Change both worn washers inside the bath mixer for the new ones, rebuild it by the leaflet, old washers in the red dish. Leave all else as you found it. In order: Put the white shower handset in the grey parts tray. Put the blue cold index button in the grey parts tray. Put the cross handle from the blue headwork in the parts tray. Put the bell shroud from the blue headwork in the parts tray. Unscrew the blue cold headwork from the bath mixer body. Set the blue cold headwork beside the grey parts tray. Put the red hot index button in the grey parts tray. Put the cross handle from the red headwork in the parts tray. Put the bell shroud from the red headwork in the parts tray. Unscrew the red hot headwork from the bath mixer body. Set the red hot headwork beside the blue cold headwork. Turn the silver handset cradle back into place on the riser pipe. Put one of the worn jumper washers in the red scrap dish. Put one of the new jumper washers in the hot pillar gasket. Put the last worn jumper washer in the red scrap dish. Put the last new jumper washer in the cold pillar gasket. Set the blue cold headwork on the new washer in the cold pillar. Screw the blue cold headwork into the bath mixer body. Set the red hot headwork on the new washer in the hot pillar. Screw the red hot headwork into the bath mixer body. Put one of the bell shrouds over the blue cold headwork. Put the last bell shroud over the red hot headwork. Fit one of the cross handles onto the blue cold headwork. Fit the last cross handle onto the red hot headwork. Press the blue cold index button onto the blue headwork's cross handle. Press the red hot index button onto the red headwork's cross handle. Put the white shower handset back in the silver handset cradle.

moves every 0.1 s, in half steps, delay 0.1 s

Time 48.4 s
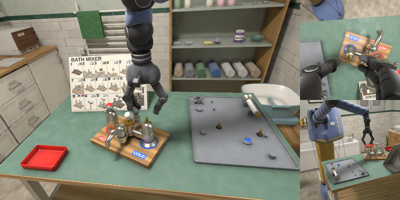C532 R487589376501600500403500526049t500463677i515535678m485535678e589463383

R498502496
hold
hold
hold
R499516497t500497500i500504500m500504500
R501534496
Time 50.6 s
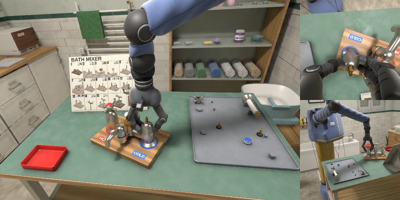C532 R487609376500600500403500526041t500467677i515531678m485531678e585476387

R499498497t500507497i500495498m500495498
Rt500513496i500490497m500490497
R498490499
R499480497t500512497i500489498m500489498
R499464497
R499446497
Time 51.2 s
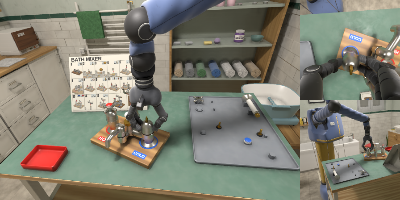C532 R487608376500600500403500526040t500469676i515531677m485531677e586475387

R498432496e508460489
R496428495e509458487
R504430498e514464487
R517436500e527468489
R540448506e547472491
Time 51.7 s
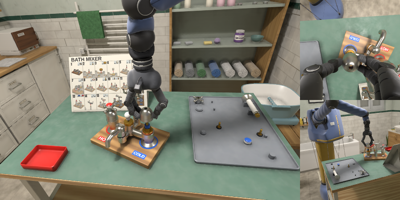C532 R488591376500600501403500526039t500469676i515530678m485530678e589465384

R572466511e577484495
R598482517e597498497
R608496516e603506496
R607506518e604512494
R605514517e601518492
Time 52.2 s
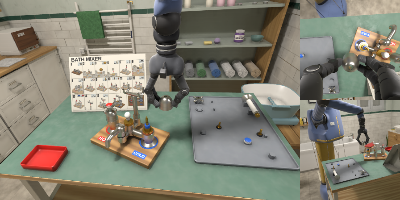C532 R509584380499600501403499526039t500469676i515530678m485530678e612460382

R603518516e600522489
R603522516e597528487
R603526516e597528482
R602532518e594532480
R599536515e588534478
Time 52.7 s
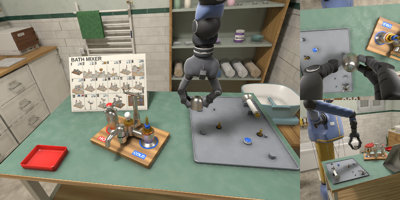C532 R538590385499600501403499526039t500469676i515530678m485530678e640466378

R598538517
R596542516
R595548515
R590556514e573542473
R586562513
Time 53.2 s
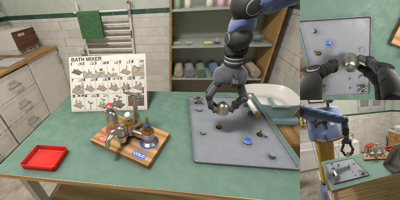C532 R565602390499600500403499526039t500469676i515530678m485530678e664477371

R575568511
R562572509
R543564508501502498500
R523550502e516546499
R508532498e513546499
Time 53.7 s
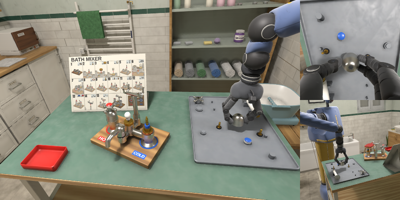C532 R583621394500600500403500526039t500469676i515530678m485530678e677489366

R504518498e511538498
R502508497e509522497
Re507512497
hold
hold
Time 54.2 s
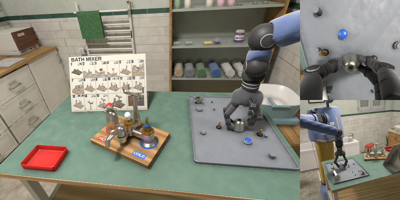C532 R585627394500600500404500527039t500469676i515530678m485530678e680497365

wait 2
R498498499
R498502499
R498504496500498500500
R498504496
R499502497
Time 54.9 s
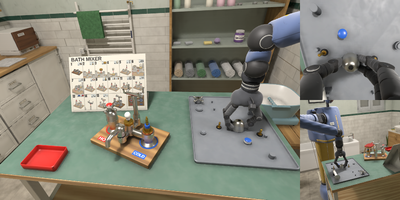C532 R585628394500600500403500526039t500469676i515530678m485530678e679497366

R499502497
R499502497
R498502499
R499496497
hold
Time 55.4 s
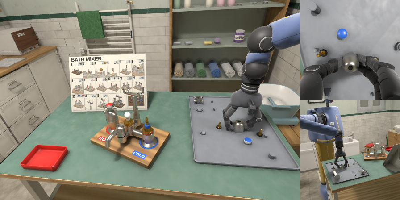C532 R585629394500600500403500526039t500468676i515530678m485530678e679498366

hold
hold
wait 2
Rt500507499i500495499m500495499
Rt500501500i500499500m500499500
Rt500499500i500501500m500501500
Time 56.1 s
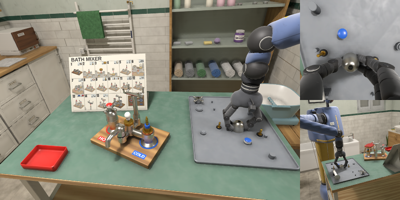C532 R585629394500600500403500526040t500468677i515530678m485530678e679498366

Rt500498500i500503500m500503500
Rt500497500i500504500m500504500
Rt500494500i500507500m500507500
hold
hold
Rm500501500
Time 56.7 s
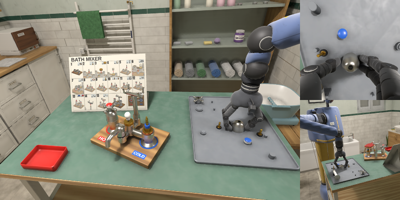C532 R585629394500600500403500526053t500462677i515537678m485537678e679498366

hold
R497484498
R494458498
R480434494500498500500
R458418490498490499500e476462510
R436416487498482499500e456452521
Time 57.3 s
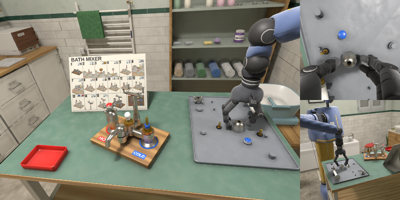C532 R584623394500600500403500526056t500460677i515539678m485538678e680495365

R418420485499478497500e443452529
R410430482500474500500e432458531
R408440482500472500500e428456530
R404446480498472499500
R402450480498470499500
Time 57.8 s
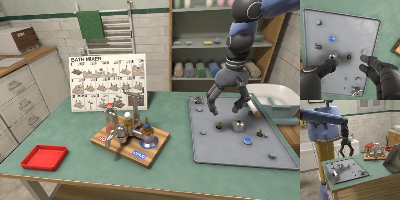C532 R562602390500600501400500504056t500460677i515539678m485538678e663481373

R399452481500470500500
R397458480500470500500e412464524
R396462479499470502500e399438513
R394464477499470502500e398436507
R394468477500472500500e403460510
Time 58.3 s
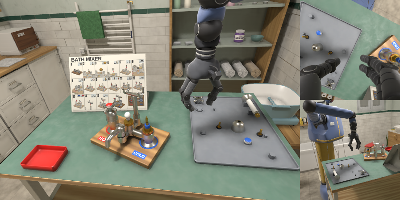C532 R535591385501600500403501475056t500460677i515539678m485538678e636468380

R396474479500474500500e404478512
R394478480501476503500e404486509
R391484478501478503500e403490506
R396492479500484500500e402498505
R400504479e406508505
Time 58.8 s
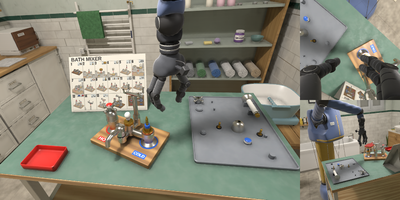C532 R506584380501600500412501453056t500460677i515539678m485538678e607460382

R417514483e421516506
R448520488e449520506
R474522492e478520507
R491516496
R497508498
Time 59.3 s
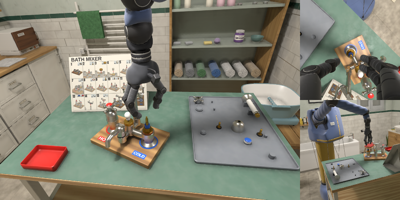C532 R487589377501600500413501450056t500460677i515539678m485538678e588462383

hold
R498500496
hold
hold
R501516496502498501500
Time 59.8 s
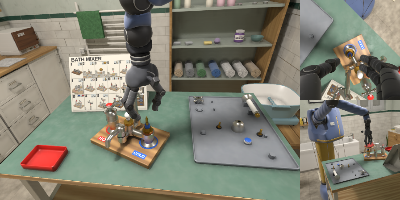C532 R486590377501600500413501450056t500460677i515539678m485538678e587463383

R502534494
R501546496500498500500
R499546497500498500500
R499546497e493530510
R499542494e490526508
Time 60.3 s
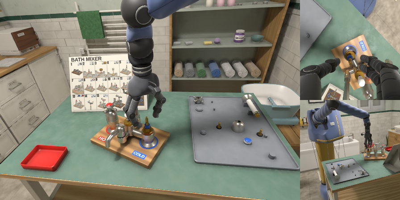C532 R487600376501600500414500449056t500460677i515539678m485538678e586470385

R499534494
R499526497
R499516497
R499508497
R499504497
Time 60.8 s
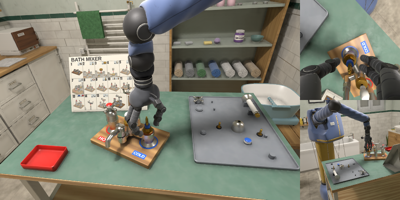C532 R487609376500600500414500449056t500460677i515539678m485538678e584475387

hold
hold
hold
Rt500509500i500491500m500491500
Rt500512500i500488500m500488500
Rt500513500i500488500m500488500
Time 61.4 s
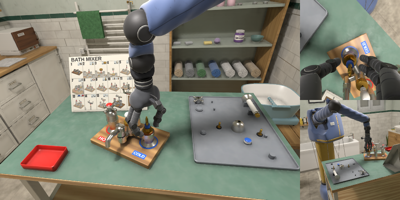C532 R487610376500600500414500449047t500465677i515535678m485534678e584475387

Rt500513500i500488500m500488500
Rt500512500i500488500m500488500
Rt500502499i500499499m500499499
Rt500509497i500495498m500494498
Rt500509497i500495498m500494498
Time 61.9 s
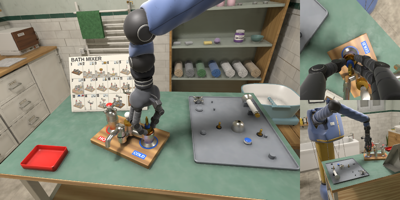C532 R487609376500600500414500449022t500477677i515521678m485522678e584475387

R497498498500494500500t500510497i500494499m500493499
R497498498500486500500t500510497i500493499
R497498498500476500500t500511497i500493498m500492498
R498498496500464500500t500512496i500492497
R498498496500452500500m500492497e493486495
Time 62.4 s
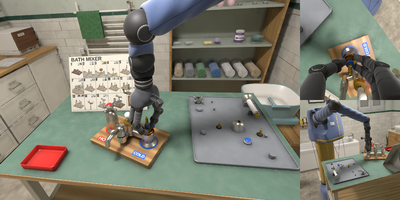C532 R487609376500600500422500438020t500478677i515520678m485520678e584475387

R498498496500438500500t500513495i500491497
R497498498500424500500
R497496498500410500500t500515495i500490497m500490497e488474489
R497496498501402498500
R497496498501400498500t500516494i500489496m500489496
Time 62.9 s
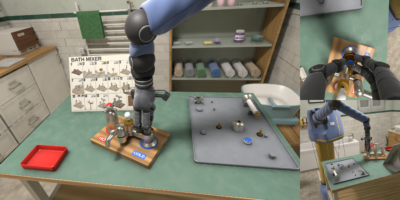C532 R487609376500600500478500402019t500479677i515520678m485520678e582469385

R497496498500402500500i500488495m500488495e486474488
R498496496500402500500t500517493i500487495m500487495
R498496496501400498500
R498496496503400499500t500518493i500486495m500486495e480470484
R498496496502400501500t500519492i500485494
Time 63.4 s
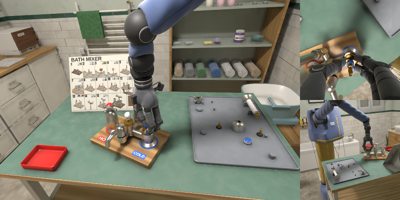C532 R487609376500600500566499425019t500479677i515521678m485521678e578461381

R498496496500402500500t500520492m500485494e480472484
R498496499501402498500
R497496498503402499500t500521491i500483493m500483494
R499496497502402501500e479472481
R499496497500402500500t500521491i500481492m500481493
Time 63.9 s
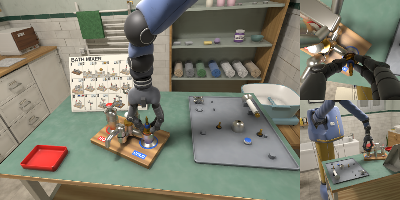C532 R487609376500600500600500508019t500480677i515521679m485521678e572452376

R498496499500402500500
R498496499502402501500e478474480
R498496499502402501500
R497494501502402501500
R497494501502402501500e471474475
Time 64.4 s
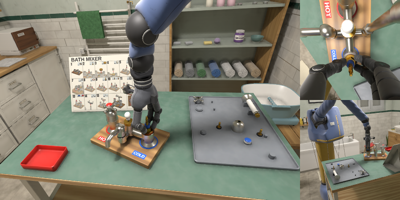C532 R487609376501600500560500580019t500480677i515521679m485521678e565443369

R497496501502416501500e486488488
R497496501502438501500e514516515
R496496502502464501500e525526524
hold
hold
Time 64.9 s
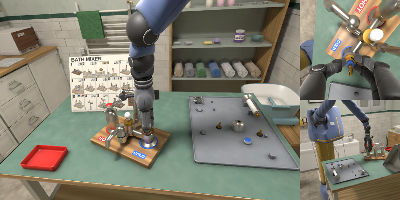C532 R487609376500600500497500600019t500479677i515520678m485520678e564442368

R498498496500500500500
hold
hold
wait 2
R499498497500500500500
hold
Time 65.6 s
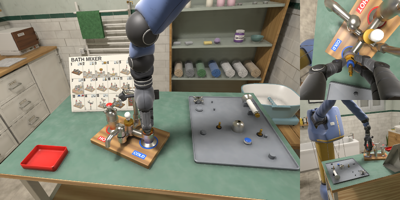C532 R487609376501600500496500600019t500480677i515520678m485521678e564442368

hold
hold
R498496499502498501500t500515494i500487495m500488495e508512510
R497496501t500503499i500497499m500497499e516518516
R496496502t500499500i500501500m500501500e517522517
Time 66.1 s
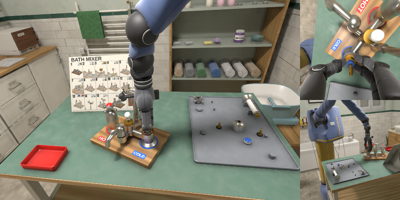C532 R487609376501600500495500600019t500480677i515520679m485521678e564443369

R496496502501508503500t500498500i500503500m500503500e521526519
R497496501502526501500t500497500i500505500m500504500e535546534
R498498499500548500500t500495500i500506500m500506500e551572550
R498500499500572500500t500494500i500505500m500505500e549578549
R500500500500590500500
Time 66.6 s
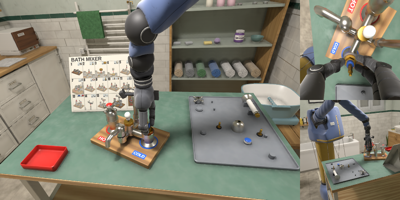C532 R487609376500600500521500598029t500474677i515525679m485525678e573453376

R499498497500596500500t500498500
R499496494500596500500
R499498494500596500500e510532514
R499498497500598500500
R499498497500598500500
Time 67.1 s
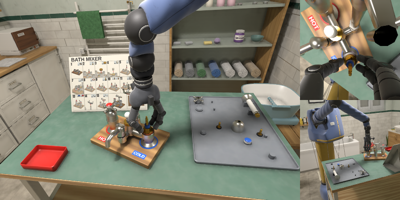C532 R487609376500600500590500543035t500470677i515528679m485528678e580464383

R499500497500598500500
R498498499500596500500e509532511
R499498497500596500500
R498498496500598500500
R498498496500598500500e506530509
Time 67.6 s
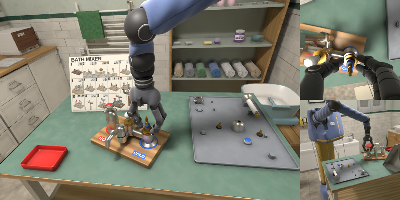C532 R487609376500600499589500454035t500470677i515528679m485528678e584473386

R499498497500596500500
R499498497500592500500e501512503
R499498497500588500500
R498496496500588500500e504518505
R499500497500592500500
